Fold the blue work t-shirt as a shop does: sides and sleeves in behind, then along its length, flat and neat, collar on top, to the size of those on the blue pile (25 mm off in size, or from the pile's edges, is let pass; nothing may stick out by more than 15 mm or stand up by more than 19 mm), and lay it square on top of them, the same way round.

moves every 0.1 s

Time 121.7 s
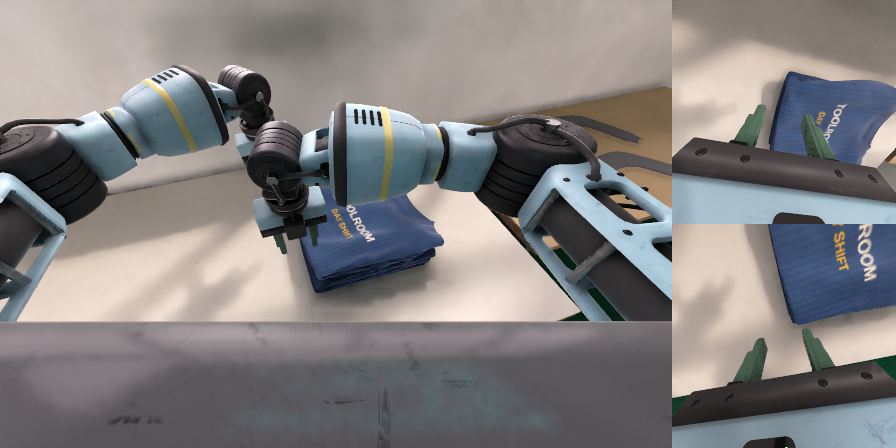C552 R482609320502600501595498530050e558550311 L466609370511599503595489530050e413550307 E500552

R501496500 L501496500499500501500
hold
hold
R511495510501500500500 L491498497502500498500
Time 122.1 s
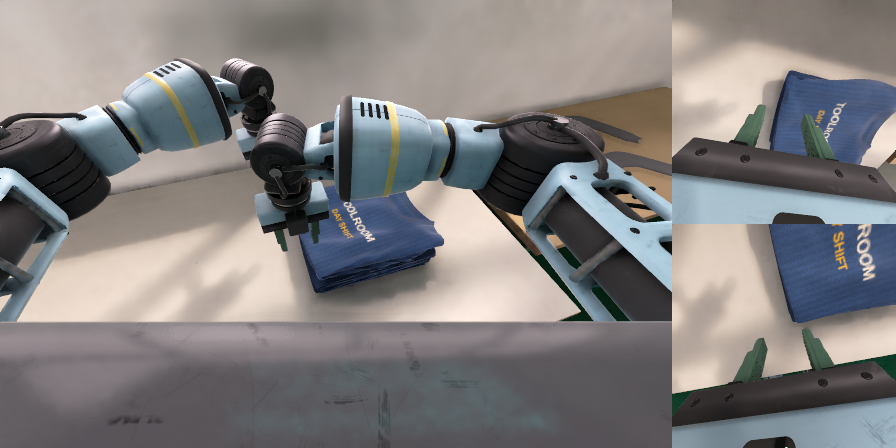C552 R482607320500600500595500530050e559549311 L467607370509600502595491530050e414550308 E500552

R522490521 L483497493503500496500
R526487525 L479497491502500495500
R525488525 L480497491502500494500
R525488525 L480497491502500494500
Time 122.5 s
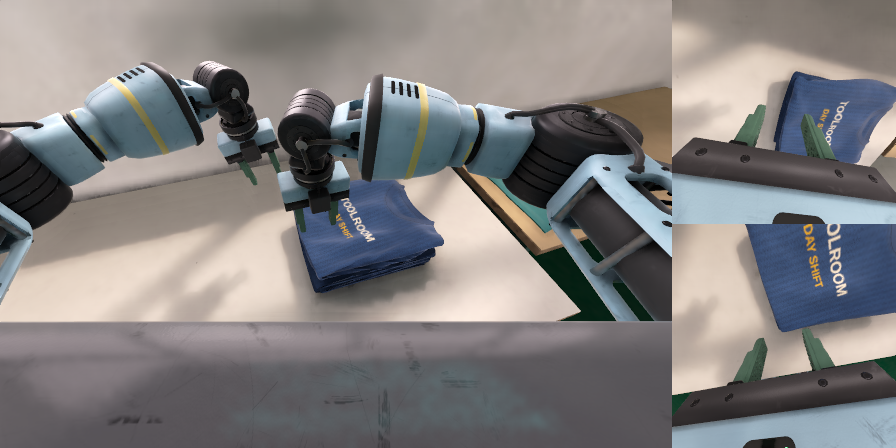C552 R491602329500600500595500530050e568546311 L460606367514599505594485530050e401551303 E500552

R526488525 L480497491501500495500
R526487525 L480497491501500495500
R526487525 L480497491502500494500
R525488524 L480498491502500494500
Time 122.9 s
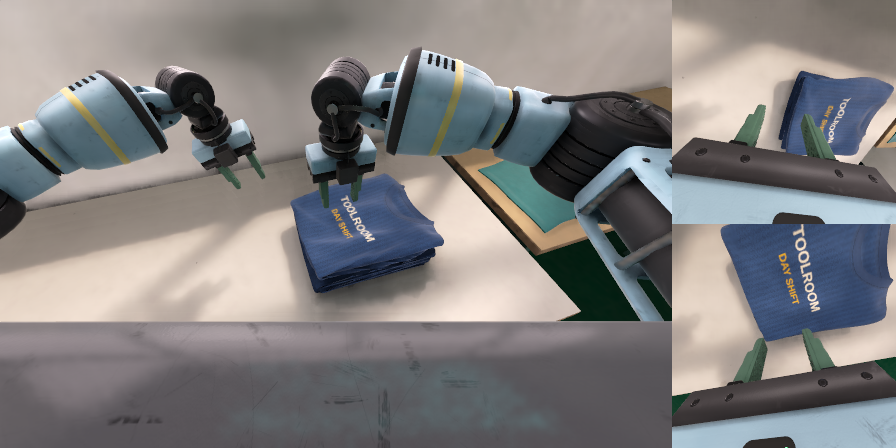C552 R504596341500600500595500530050e575543311 L450604363524597508592475529050e390552296 E500552

R525488524 L480497491501500495500
R525488525 L481497492501500495500
R526488525 L481497492502500494500e479498482
R526488524 L480497491502500494500
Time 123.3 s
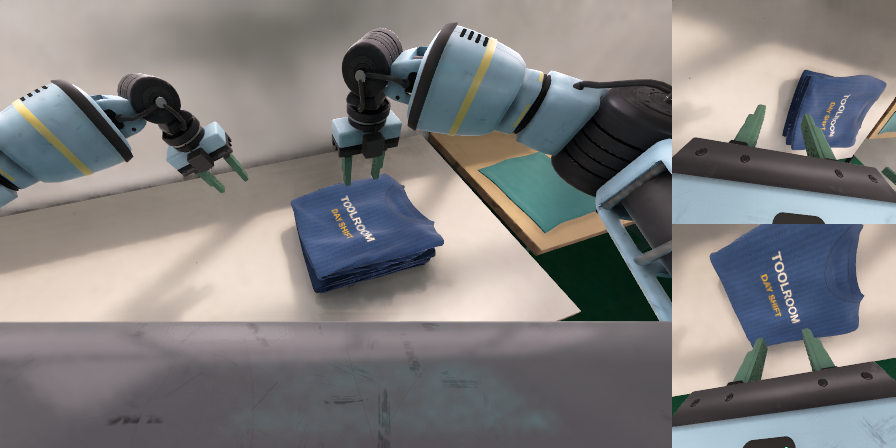C552 R515591352500600500595500530050e580541310 L442603359532594511590467528050e381552289 E500552

R525487524 L480496491502500495500
R525487525 L480497491501500495500
R524489524 L481498492501500495500
R515494514 L489499495501501496500
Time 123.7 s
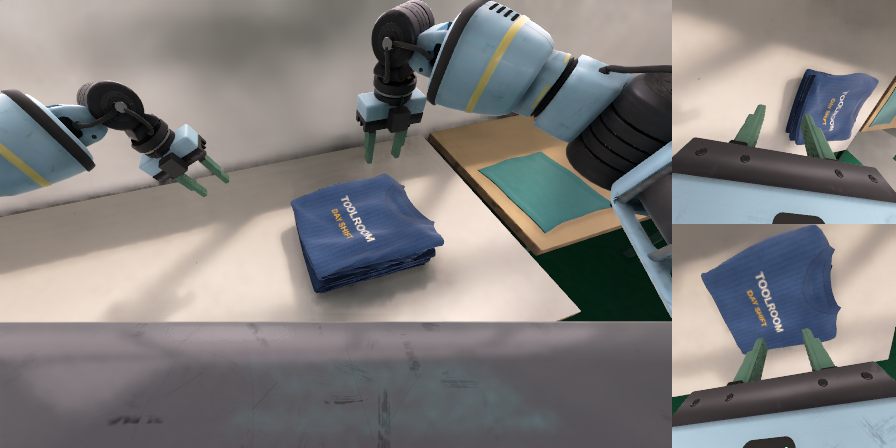C552 R525586362500600500595500530050e582538309 L433601355539591513587459528050e373552281 E500552

L496499498
R500499501 L500499500500500500500
hold
R500500500
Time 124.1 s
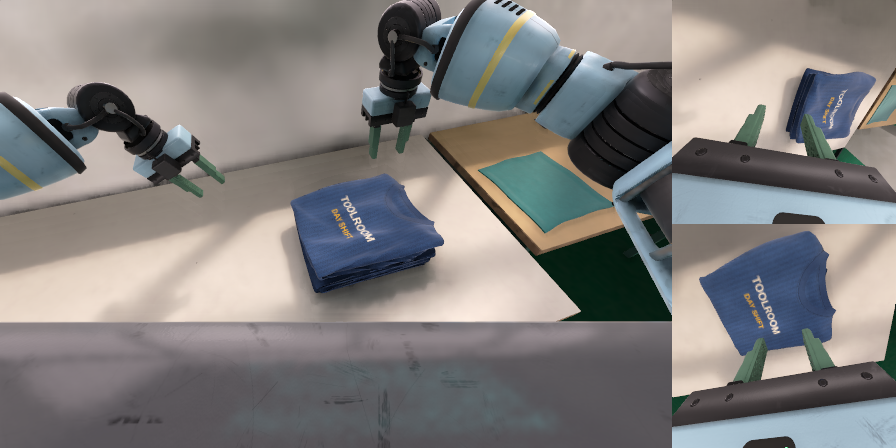C552 R527585363500600500595500530050e581538309 L432601355540591513587458527050e372552279 E500552

hold
B501498500
B502493501
B504488501
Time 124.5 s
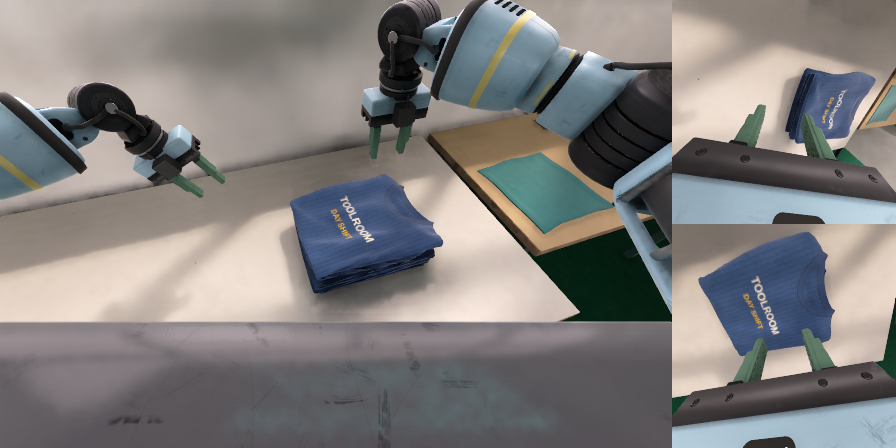C552 R527585363500600500595499530050e582538309 L432601355540591513587458527050e373552280 E500552

L502500500 B505484502
B506480502
B508476502
B509472503
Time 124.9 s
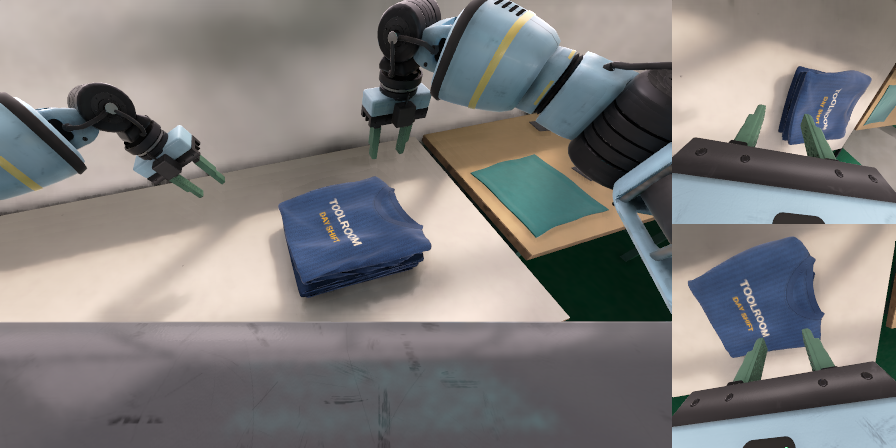C552 R527585363500600500595500530050e582538310 L432601355540591513587458527050e373552280 E500552

B510469503
B511466503
B512465504
B512464504
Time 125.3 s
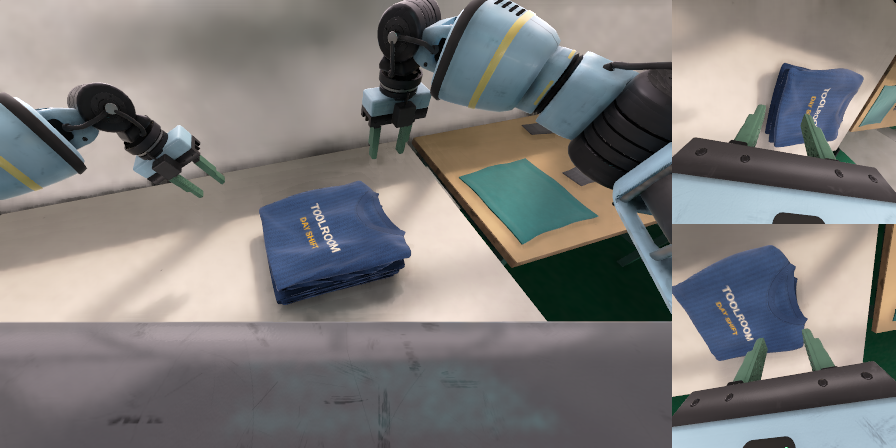C552 R527585363500600500595500530050e580538309 L432601355540591513587458527050e370552279 E500552

B512463504
B512462504
B512463504
R500500500 B511464503
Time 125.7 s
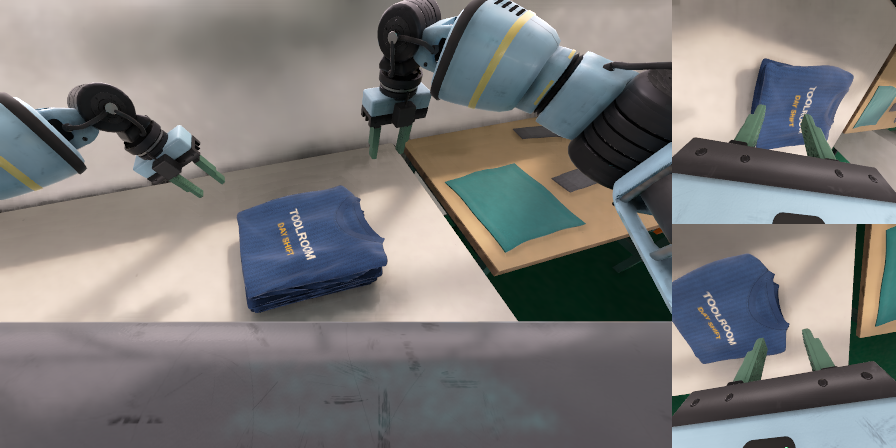C552 R527585363500600500595500530050e579538309 L432601355540591513587458527050e370552279 E500552

B511466503
B510468503
B509471503
B508474503
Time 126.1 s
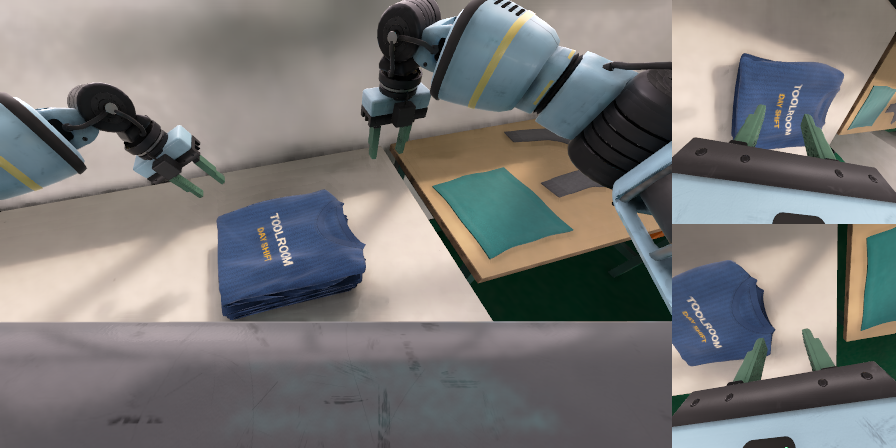C552 R527585363500600500595500530050e580538309 L432601355540591513587458527050e371552279 E500552

B508478503
B506482502
B504486501
B503491501
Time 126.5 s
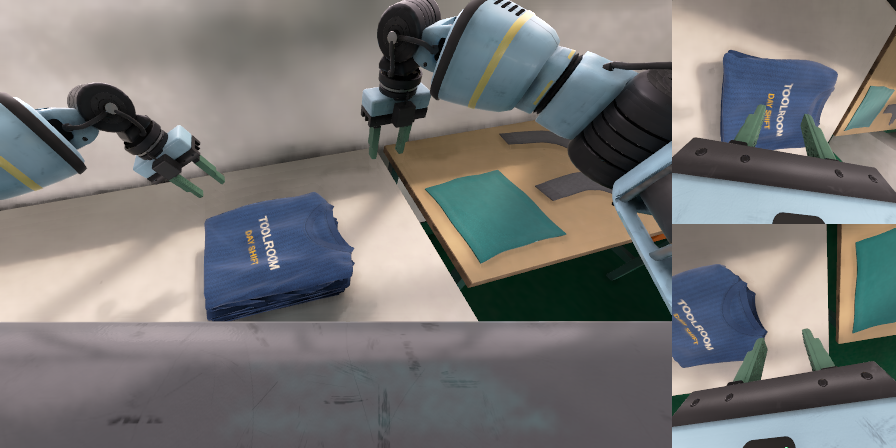C552 R527585363500600500595500530050e581538309 L432601355540591513587458527050e372552279 E500552

hold
hold
hold
hold
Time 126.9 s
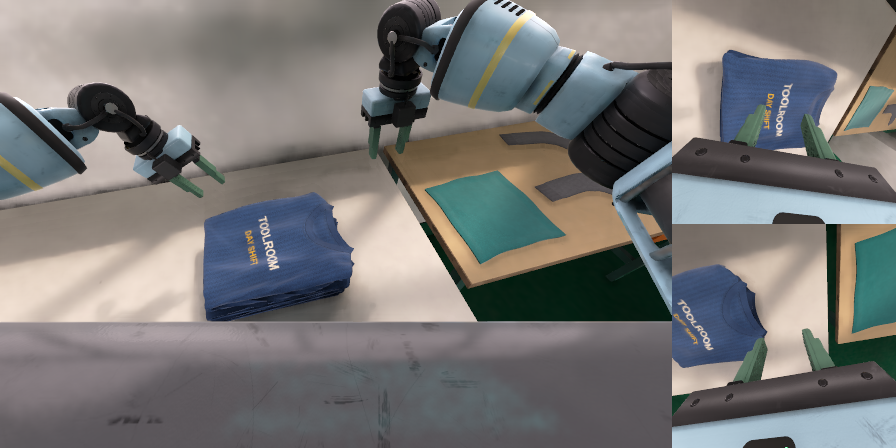C552 R527585363500600500595500530050e582538309 L432601355540591513587458527050e373552279 E500552

hold
hold
hold
hold
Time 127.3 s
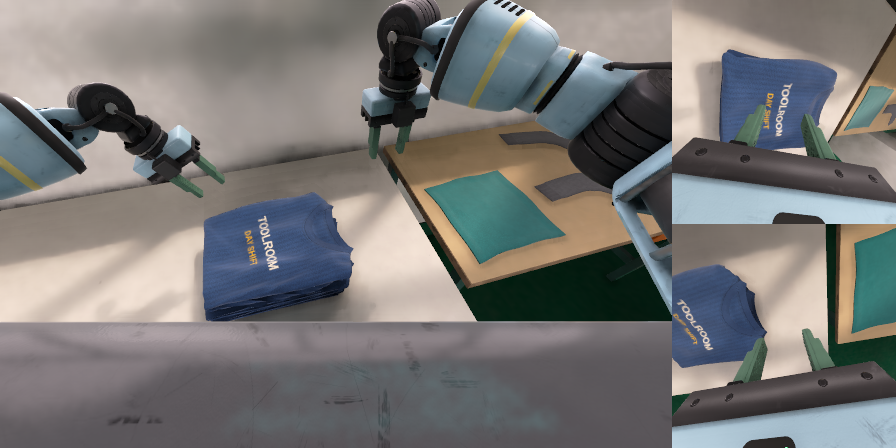C552 R527585363500600500595500530050e582538309 L432601355540591513587458527050e372552279 E500552

R493508486500500500506 L506505507500500503506
R486516473500501500512 L513511515501500506512
R483521467 L516514518502500508500
R483520467499501500507 L515513518502500508506
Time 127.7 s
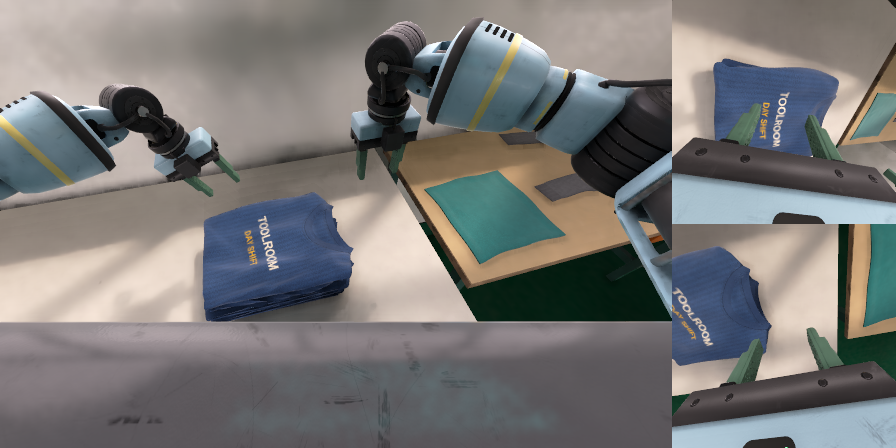C552 R521592352500600501596500529069e584541309 L437606361532594515590465526068e377553285 E500552

R483519467 L514513518502500508500
R483520467500501500506 L514513518503499508507
R483520468 L515513518503499509500
R483520467499501500506 L515512518502500509506
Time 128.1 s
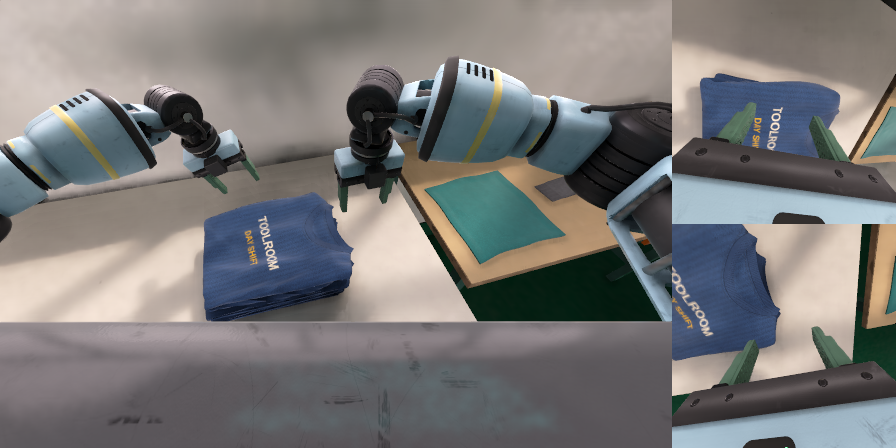C552 R513600338500600501596499528081e585545309 L444611368520596518594476526081e387554294 E500552

R483519468 L515513517502500508500
R482519468500500500506 L514513517503500508506
R482519467500501501500 L514514517503500508500
R483519467500501501506 L515513518502499508506
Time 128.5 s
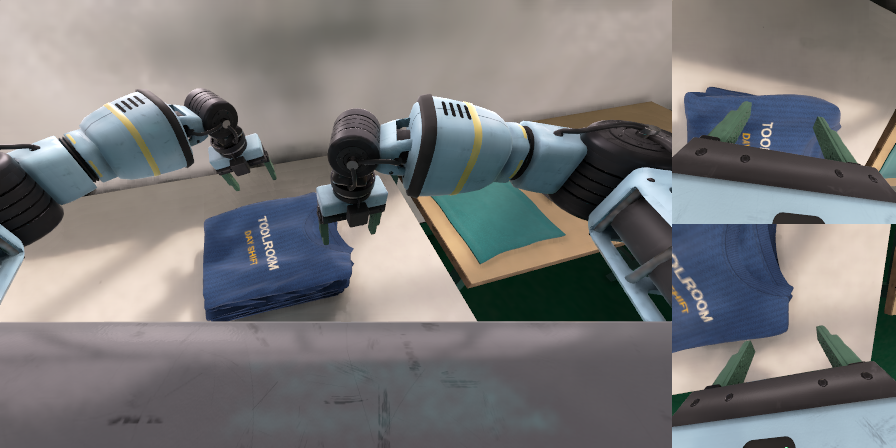C552 R506609324500600500596500526093e582550309 L450617376508597521596486525093e399555301 E500552

R483520467 L516514518502499508500
R483520468500500500507 L515513518502500508506
R483520468500501500500 L514514517502500508500
R484520469 L514513516502500508500
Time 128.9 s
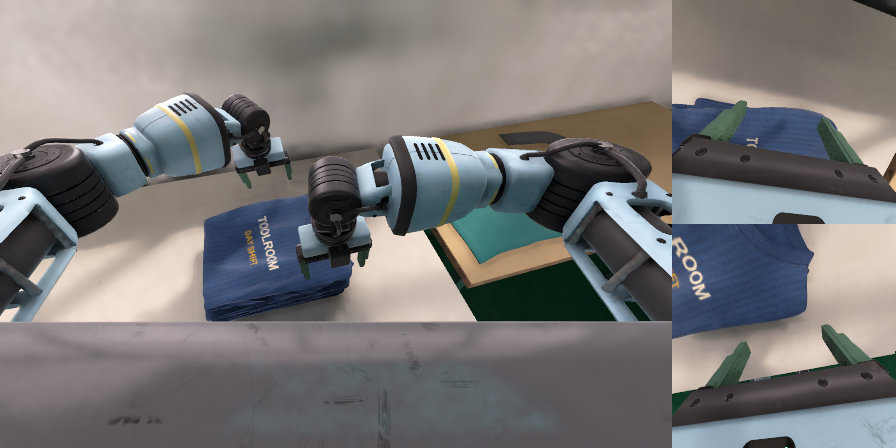C552 R499616311500600501597500526100e577556309 L456622383498597523597496525099e413557307 E500552

R488520480 L511515512502500505500
R492521492 L507517508
R494521498 L504519506
R495521498 L504519505
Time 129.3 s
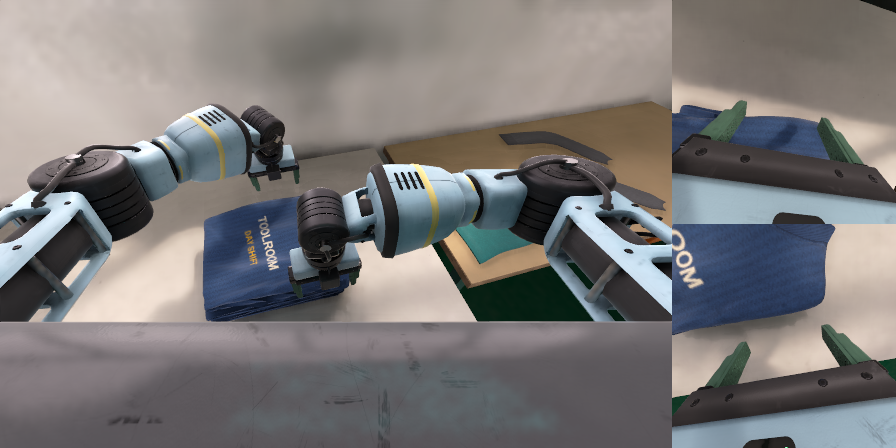C552 R495626306500600500597500526100e572562309 L460630387494597525597500525099e423560308 E500552

R495521498 L504519505
R495520498 L505517505
R497513499 L503510503
hold
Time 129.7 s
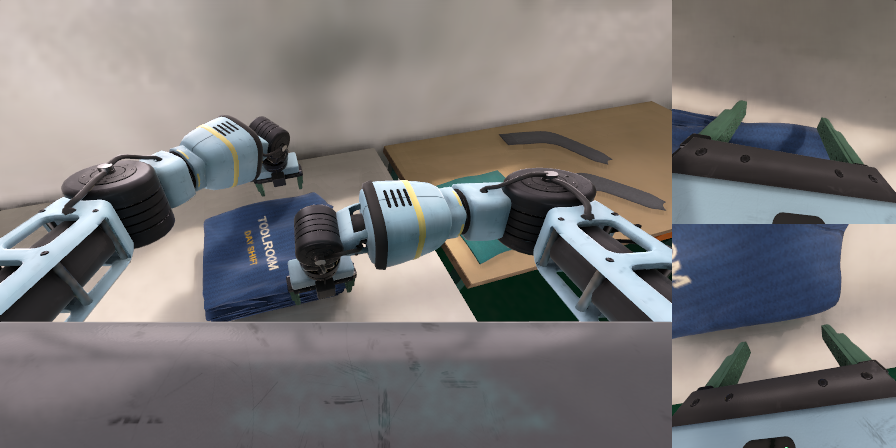C552 R493633305500600500597500526100e570566308 L461636389494597525597500525099e429564308 E500552

hold
hold
R500504501499501500500 L500505498
R500509502 L501510497500499500500
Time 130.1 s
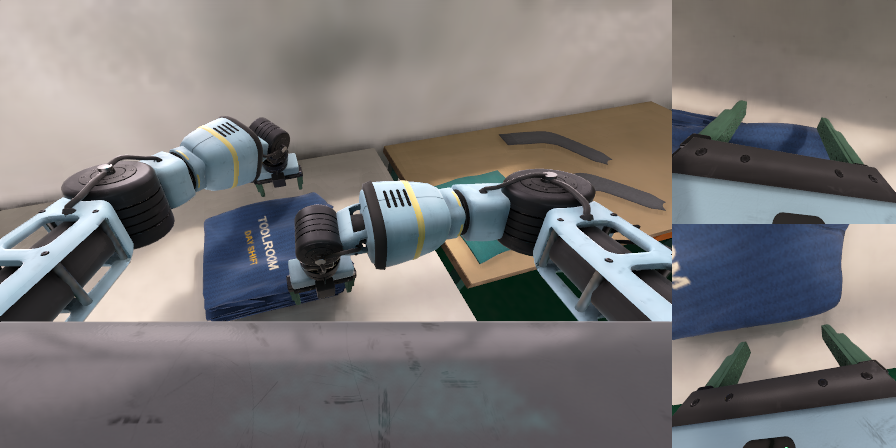C552 R493634305500600500597500525100e570567308 L461637388494597525597500525099e429564308 E500552

R500511502e497502500 L501512497
R499509503 L502509498
R499505503 L501506497
R499502503 L501502496
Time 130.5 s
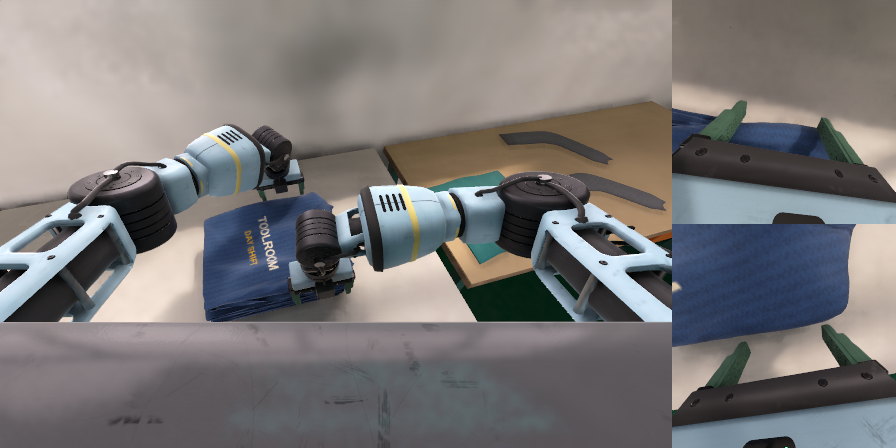C552 R493637306500600499597500525100e569568307 L462641387494597525597500526099e429566308 E500552

R499500503 L501500495
R499500503 L502499495
R499500503 L501499496
R499500503 L501499496
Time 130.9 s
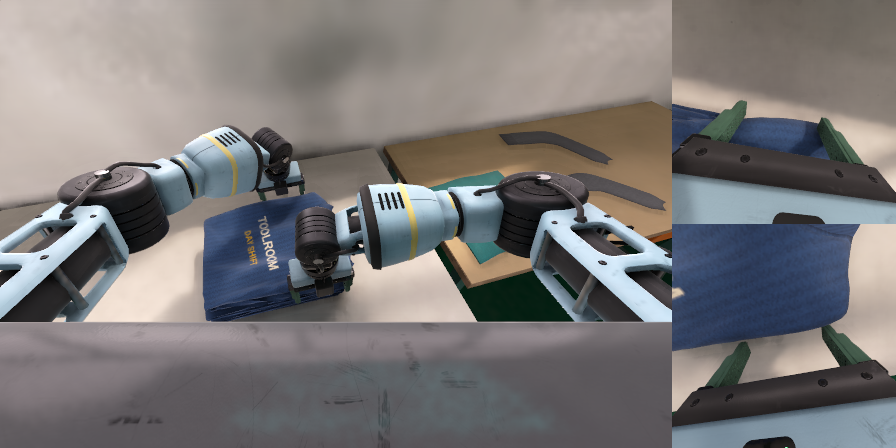C552 R493637307500600500597500525100e569568307 L462640385494597525597500526099e427566307 E500552

R499500503 L501500495
R500500503 L501500495
R500500503 L501500495
R499500503 L501500496
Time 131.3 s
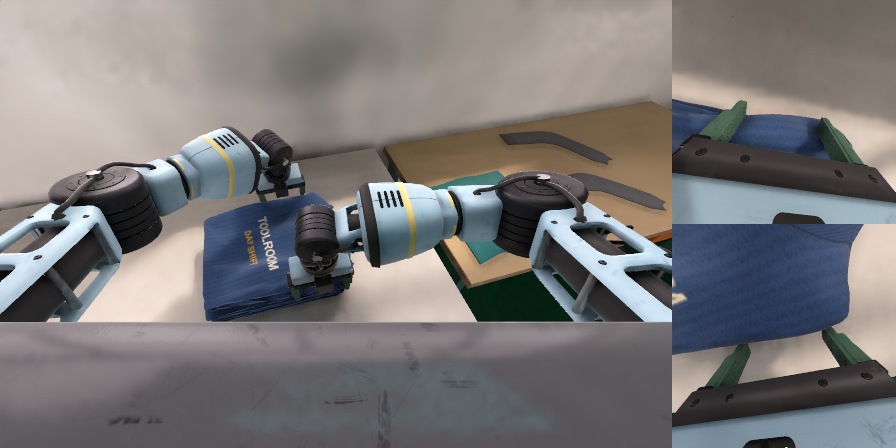C552 R492638309500600500597500525100e569568307 L463640383494597525597500526099e424566307 E500552

R499500503 L501500496
R499500503 L501500495
R500500503 L501500495
R499500503 L501500495
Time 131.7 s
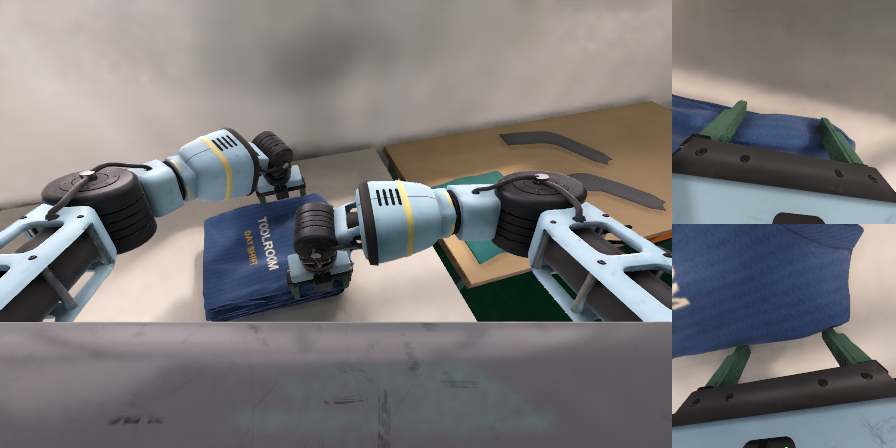C552 R492638310500600500597500525100e568568308 L463640381494597525597500526099e423566307 E500552

R499500503 L501500495
R499500503 L501500496
R500500503 L502500496
R500499503 L502500495
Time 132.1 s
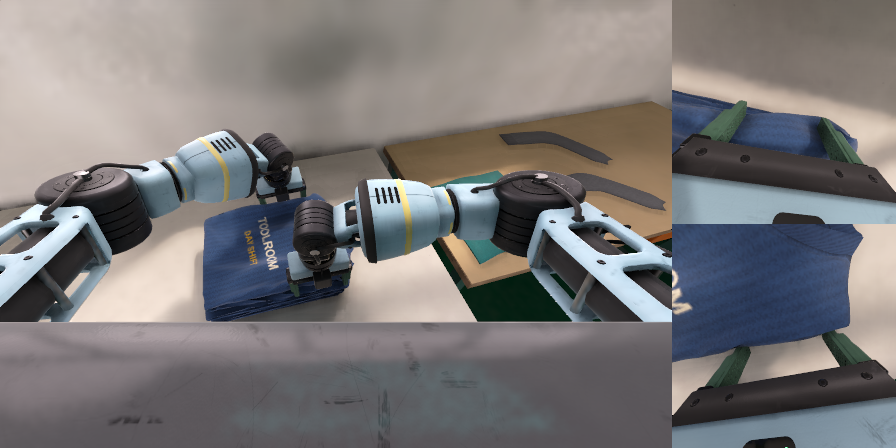C552 R492637311500600500597500525100e568567308 L464640379494597525597500526099e421565307 E500552

R499500503 L501499495
R499500503 L501500495
R499500503 L501500495
R499500503 L501500495
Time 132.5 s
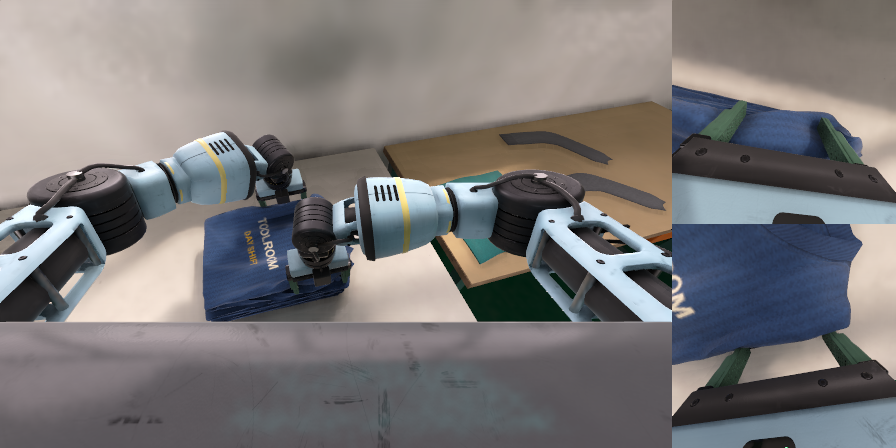C552 R491637313500600499597500525100e567567308 L464640377494597525597499526099e419565306 E500552

R499500503 L501500496
R499500502 L502500496
L501500497
R500500501
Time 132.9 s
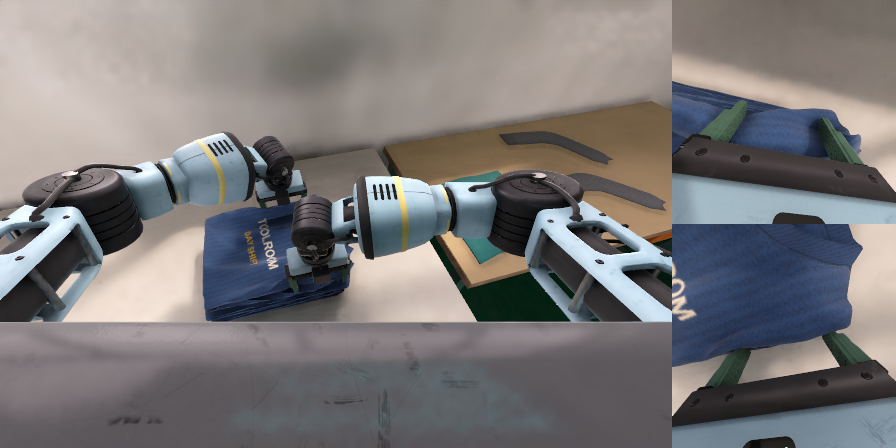C552 R491637314500600500597500525100e567567308 L464640376494597525597499526099e418565306 E500552

hold
hold
hold
R501500497 L499500504499501501500
R502500494500499499500 L498500508
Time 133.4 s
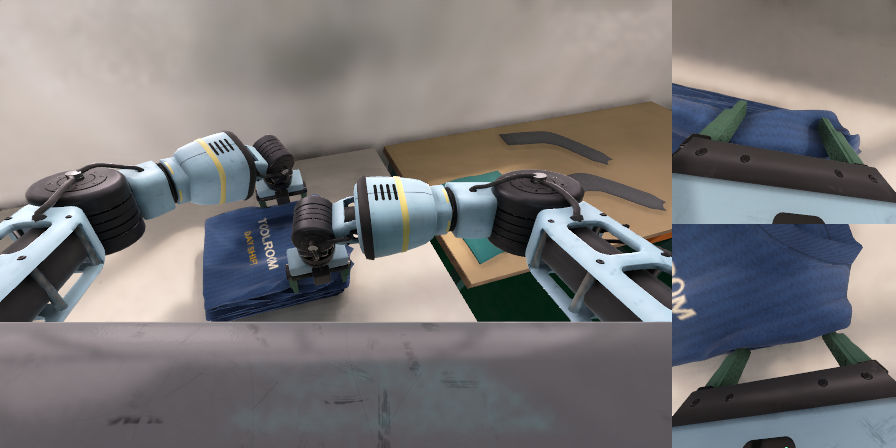C552 R491637313500600500597500525100e567567308 L464640377493597524597500525099e419565306 E500552

R502500493 L498500511
R502499493 L497500511
R502499493 L497500511
R502499493 L497499511
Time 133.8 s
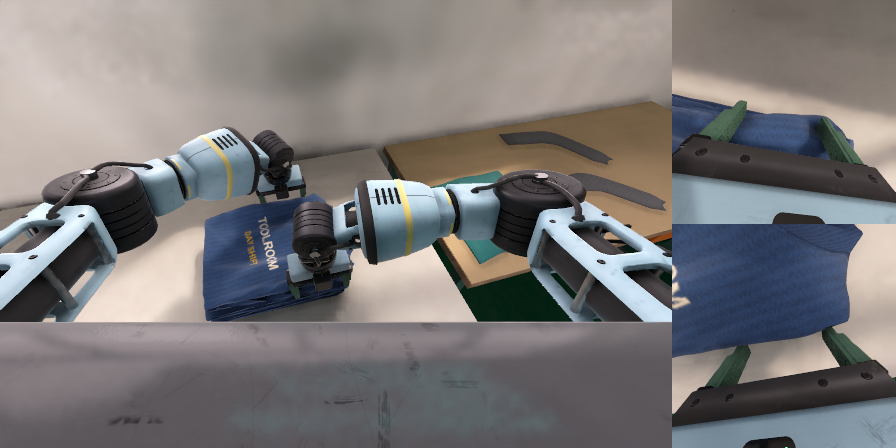C552 R492637310501600500597499526100e568567308 L463640381493597524597501525099e423565307 E500552

R502500493 L497499511
R502500493 L498500511
R502500492 L497500511
R503497494 L497497510
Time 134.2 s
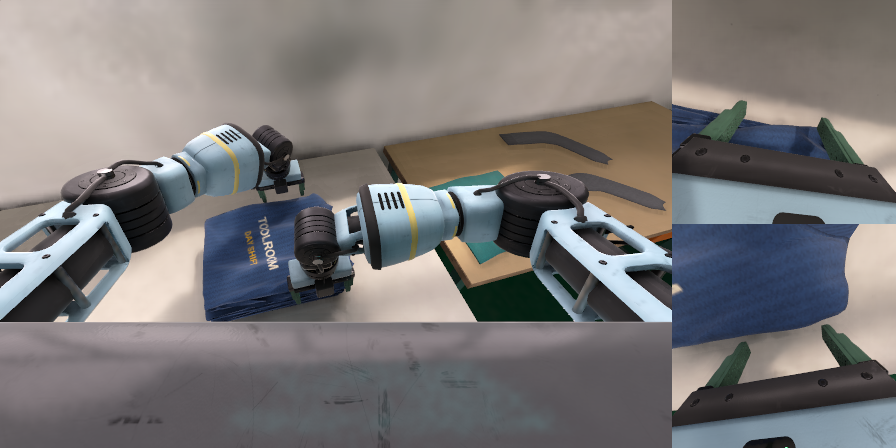C552 R493637307501600500597499526100e569568307 L462640386493597524597501525099e428565308 E500552

R508487500 L494486506
R513475508 L491473502
R517470511 L489467500
R517470511 L489467499
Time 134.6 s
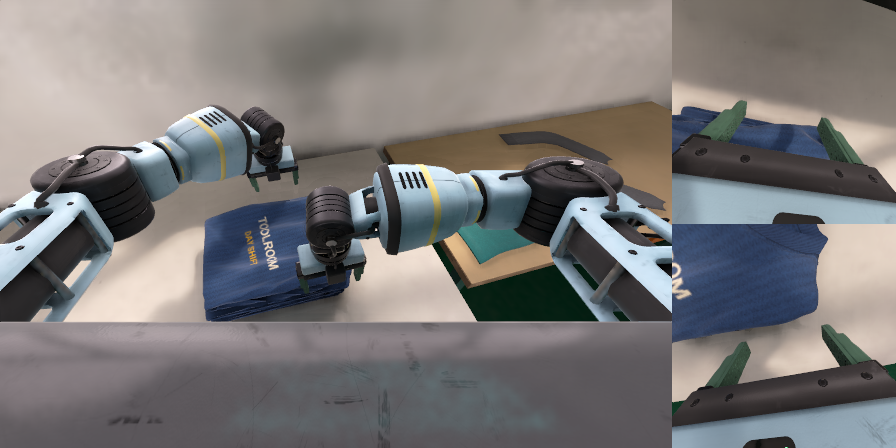C552 R499627310500600500597500526100e574562308 L458628387493597525597501525099e424560308 E500552

R518470510500500500500 L490468499
R518469511 L489467499
R517470511 L490468498
R517470511 L490467499
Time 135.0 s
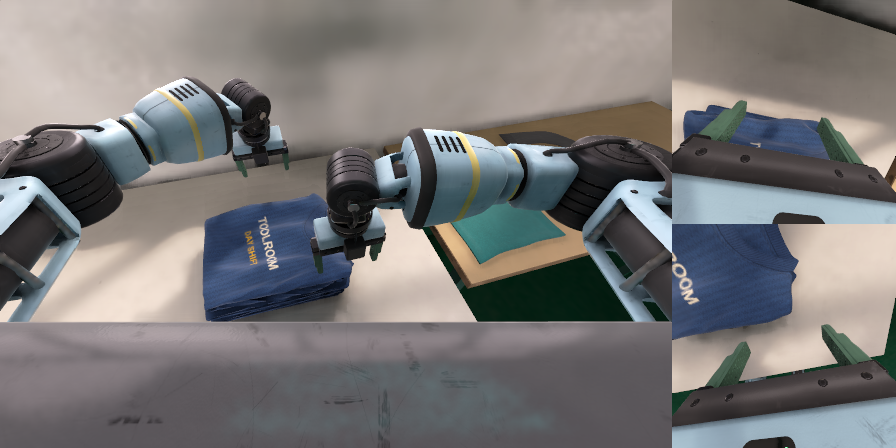C552 R506613314500600500597500526100e582555308 L453614386493597525597501525099e416553308 E500552

R517470511 L490468499
R516472510 L490470499
R510483506 L494481499
hold
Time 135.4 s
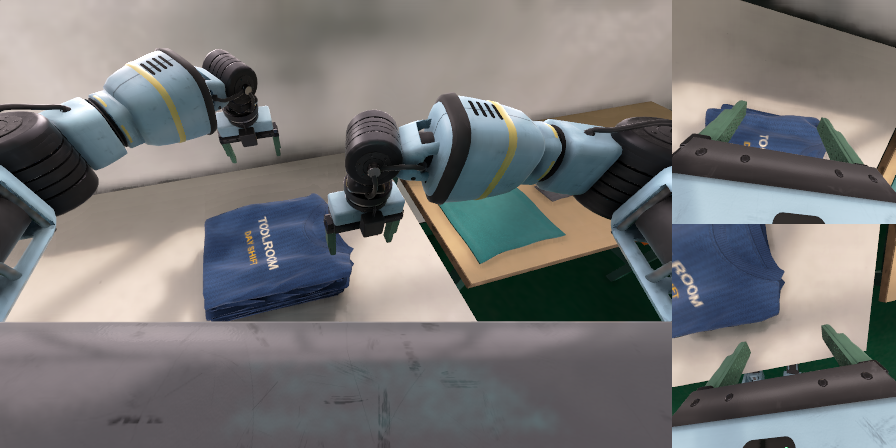C552 R512604318500600500597500526100e588549308 L450604386493597525597501525099e412547307 E500552

hold
hold
R498503498504494501495
R497507495507488502491
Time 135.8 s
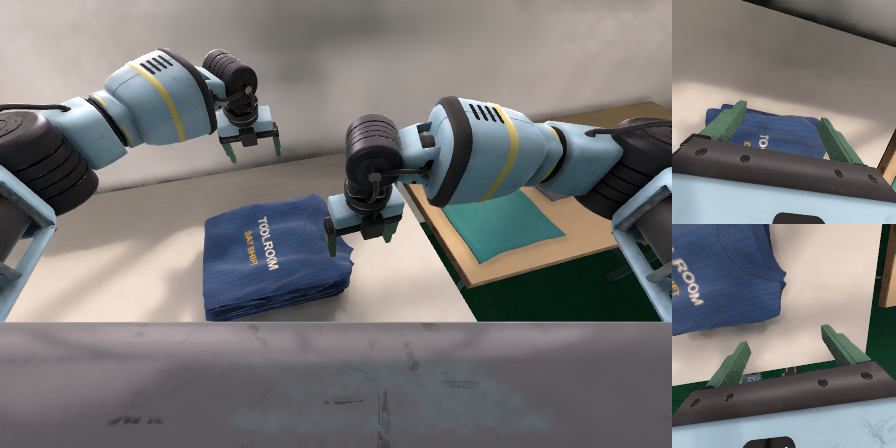C552 R512604318500600502596500529099e589549307 L450604386493597524597501525099e412547307 E500552

R496509494508486502500e502499499
R496508495509486501495
R496508495509485500500
R496509495508485500496
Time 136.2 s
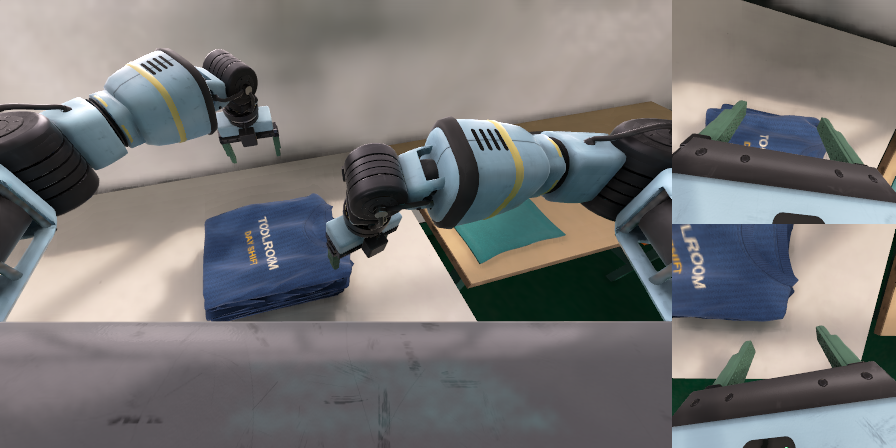C552 R510609315496599516586495551082e589549307 L450604386493597524597501525099e412547307 E500552

R496508495509486499500
R496508495509486499495
R495508495509486499500
R496509495509486498495
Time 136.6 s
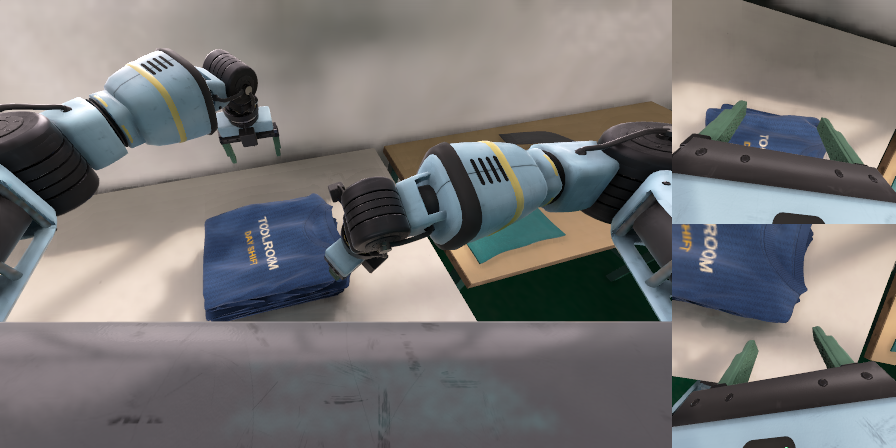C552 R508612313493596528573486567072e588550307 L450604386493597524597501525099e412547307 E500552

R496509495509486498500
R496508495509486498496
R496508495509486497500
R496508494510486496495
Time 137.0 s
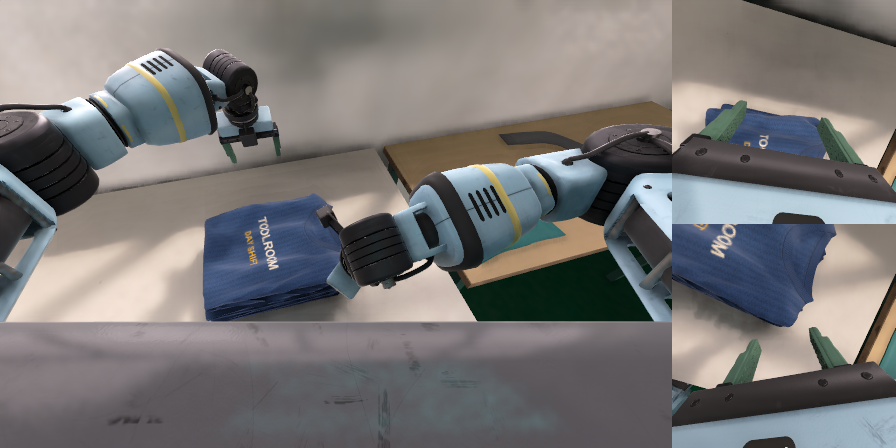C552 R506616311490591539557473578063e586551308 L450604386493597524597501525099e412547307 E500552

R496508495510487496500
R496508495510487496496
R496509495510487495500
R496509495510488495495e485499503
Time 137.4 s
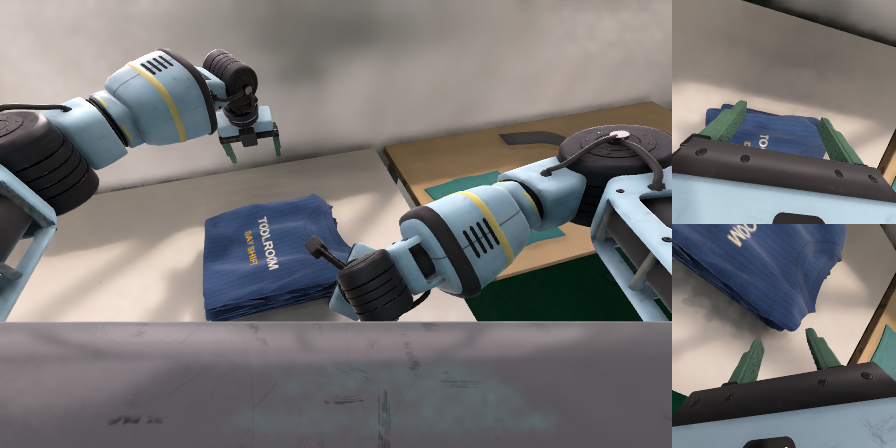C552 R504620309487585550538457582054e582552309 L450604386493597524597501525099e412547307 E500552

R496508495510488495500
R496508495510488494496
R496508495510488493500
R495508495510489493497
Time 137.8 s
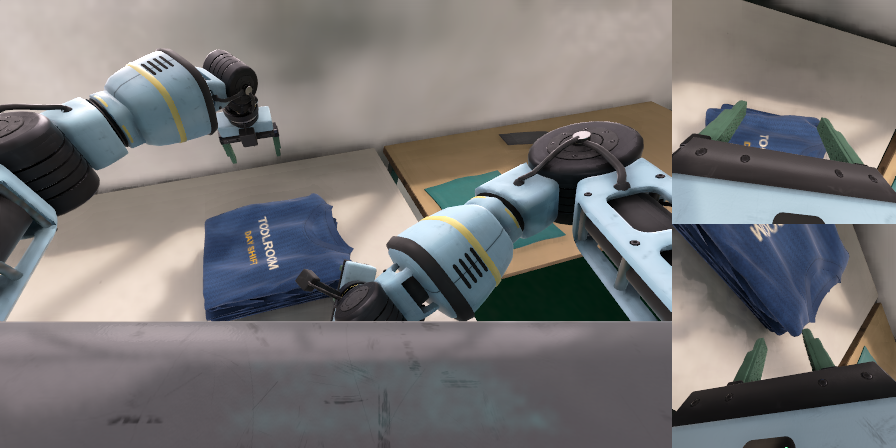C552 R503623306484578560519442580047e574552310 L450604386493597524597501525099e412547307 E500552

R495510498510490494500
R494512501510491495497
R494513503510492495500
R493513503510492494497
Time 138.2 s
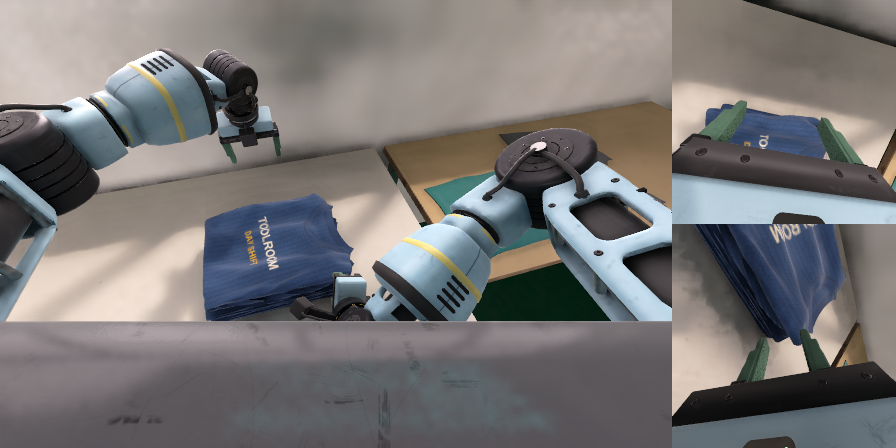C552 R500628307482570569504430571041e566555311 L450604386493597524597501525099e412547307 E500552

R493513503511492494500e476504500
R493512503511492494497e467496500
R493512503510493493500e458489498 L499500500
R494511503510494493500e458489495
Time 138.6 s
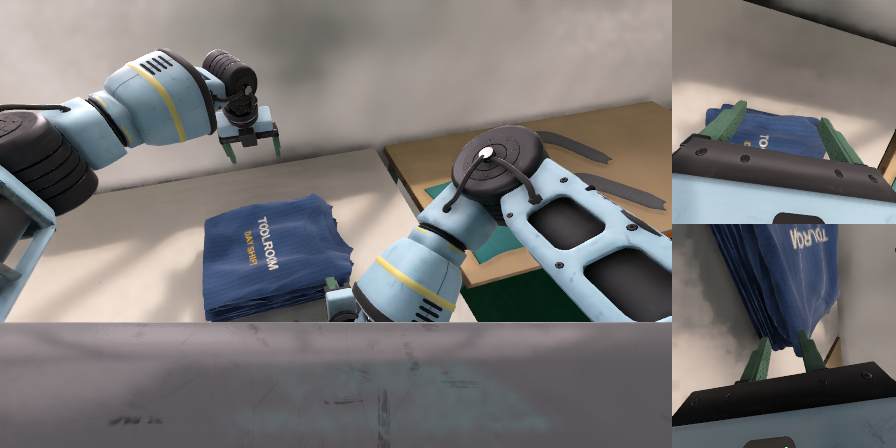C552 R497634308479560578489420559038e553554310 L450604386493597524597501525099e412547307 E500552

R496507502506496496500e473494496
Re491498498
hold
hold
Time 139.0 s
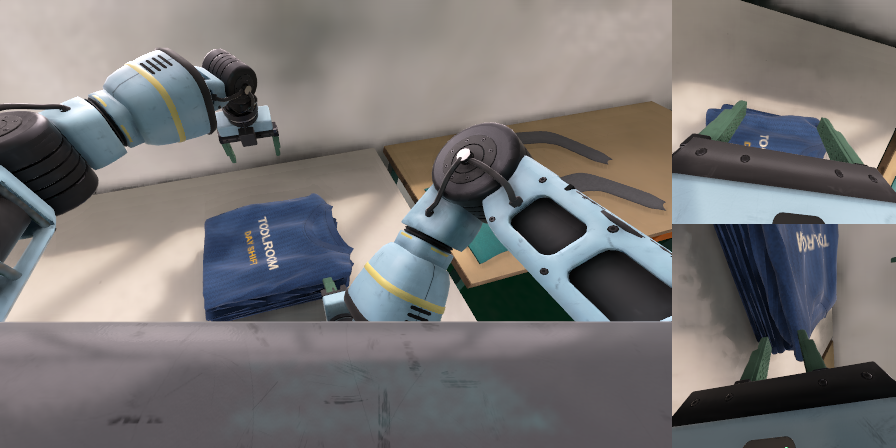C552 R496635308479557579486418555038e546552309 L450604386493597525597501525099e412547307 E500552

R502500505 L500501500
R505500511500501500497
R506499515e504489502
R505500514500500500500e501487501
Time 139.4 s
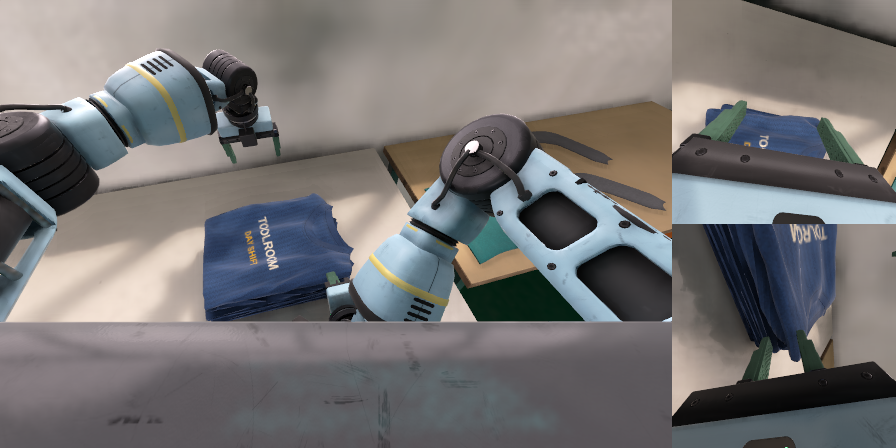C552 R498635313479557579486418556035e548550310 L450604386493597524597501525099e412547307 E500552

R502500511
R500500509
R499501507
R498501507500500500497
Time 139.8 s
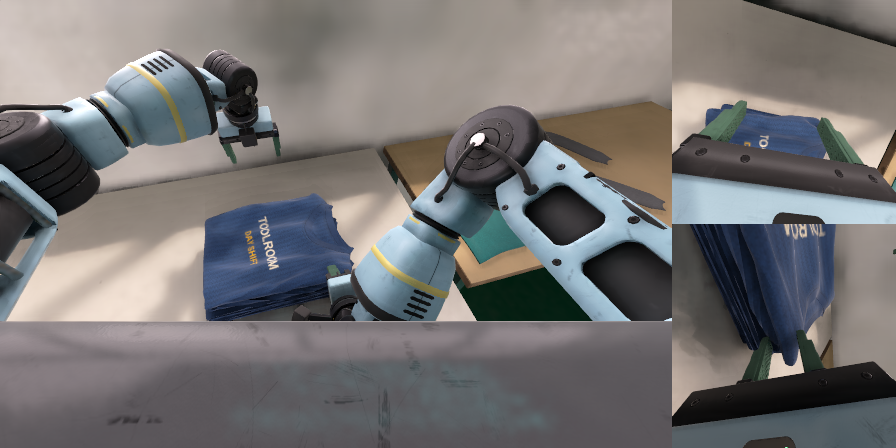C552 R498635317479557579486418556034e548547310 L450604386493597524597501525099e412547308 E500552

R498501507
R498501506
R499501504
hold
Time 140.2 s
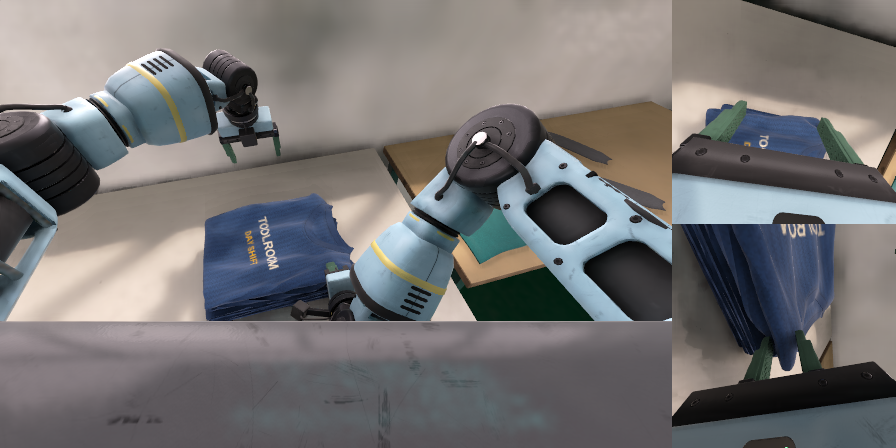C552 R498636319479557579486418556032e549547310 L450604387493597524597501525099e412547308 E500552

R500500500
R500500500500500500490
R500500500500500500490
R500500500500500500490
R500500500500500500503
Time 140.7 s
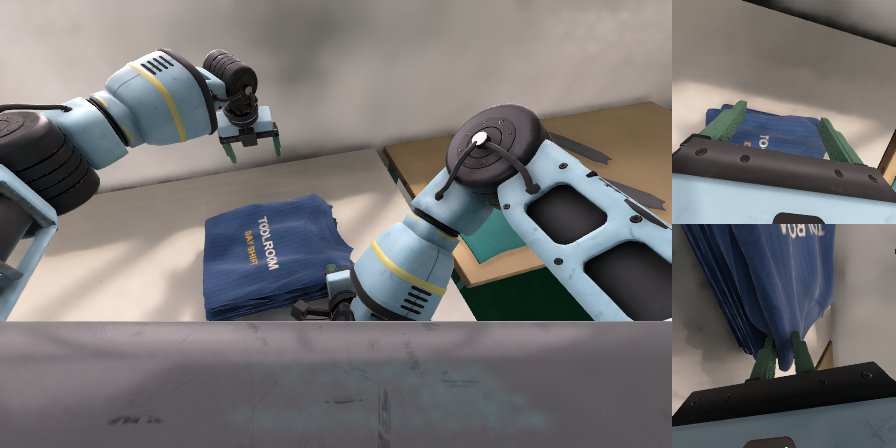C552 R498636319479557579486418556022e549547310 L450604387493597524597501525099e412547308 E500552

R500500500500500500496
hold
hold
hold
